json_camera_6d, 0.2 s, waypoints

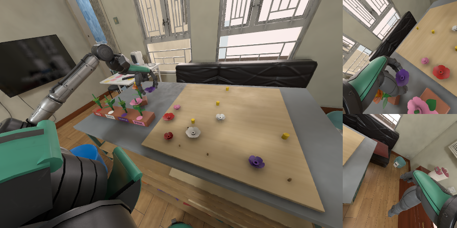R 505 27 -32, 16 77 62, 69 -54 49, 96, tips 15 -12 123, 21 106 124, 4 106 125, -13 107 122, -28 104 102. L -105 -120 542, 21 71 67, -70 59 -41, 50, tips 14 -15 125, 24 -79 125, 6 -79 126, -10 -40 62, -21 -40 56. Base. Head 45 30. Camera 1216, -16 -77 -62
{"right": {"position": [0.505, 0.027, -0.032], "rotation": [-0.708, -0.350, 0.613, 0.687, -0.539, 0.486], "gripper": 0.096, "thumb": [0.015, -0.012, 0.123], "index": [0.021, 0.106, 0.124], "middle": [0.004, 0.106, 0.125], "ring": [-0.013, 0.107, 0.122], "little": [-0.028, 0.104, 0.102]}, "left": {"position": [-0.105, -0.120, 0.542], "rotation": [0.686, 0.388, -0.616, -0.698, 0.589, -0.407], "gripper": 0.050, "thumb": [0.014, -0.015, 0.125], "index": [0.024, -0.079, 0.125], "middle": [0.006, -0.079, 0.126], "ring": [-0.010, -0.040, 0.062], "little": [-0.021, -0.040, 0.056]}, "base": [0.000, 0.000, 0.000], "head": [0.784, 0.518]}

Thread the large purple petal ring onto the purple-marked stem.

{"right": {"position": [0.506, 0.027, -0.032], "rotation": [-0.709, -0.350, 0.613, 0.687, -0.540, 0.486], "gripper": 0.096, "thumb": [0.015, -0.012, 0.123], "index": [0.021, 0.106, 0.124], "middle": [0.004, 0.106, 0.125], "ring": [-0.013, 0.107, 0.122], "little": [-0.028, 0.104, 0.102]}, "left": {"position": [-0.205, -0.114, 0.526], "rotation": [0.691, 0.383, -0.614, -0.694, 0.589, -0.414], "gripper": 0.036, "thumb": [0.015, -0.018, 0.124], "index": [0.024, -0.078, 0.125], "middle": [0.006, -0.078, 0.125], "ring": [-0.010, -0.041, 0.063], "little": [-0.021, -0.039, 0.057]}, "base": [0.000, 0.000, 0.000], "head": [0.776, 0.518]}
